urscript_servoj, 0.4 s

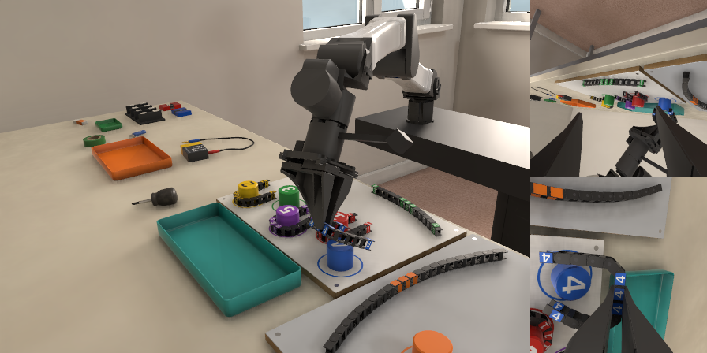R joints 27 69 26 53 93 114, 634 30 82, 49 20 -85, 87 -1 50, 10. L joints 22 -40 158 11 69 2, 265 148 107, 53 -61 -59, 60 76 -25, 75. Camera 982 477 392, -46 -80 -39, -85 52 -6
servoj([0.4732, 1.2044, 0.4544, 0.9246, 1.6194, 1.9879]) # right
rq_move(222) # right
servoj([0.3872, -0.6944, 2.7582, 0.1936, 1.1986, 0.0264]) # left
rq_move(0) # left

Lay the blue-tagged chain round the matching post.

servoj([0.4724, 1.2449, 0.4388, 0.9426, 1.6022, 2.0051]) # right
rq_move(232) # right
